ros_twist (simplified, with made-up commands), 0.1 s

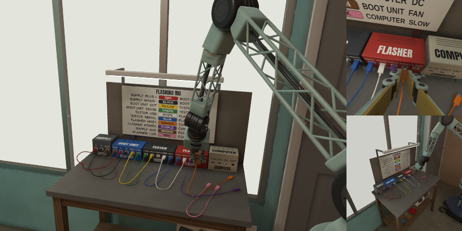R 469 -734 72, 0 -57 -82, -100 0 0, 16. Camera 386 554 694, 16 -94 -28, -98 -18 4

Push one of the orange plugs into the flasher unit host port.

twist: {linear: {x: 0.000, y: -0.020, z: 0.001}, angular: {x: 0.00, y: 0.00, z: 0.00}}
gripper: {position: 0.000}
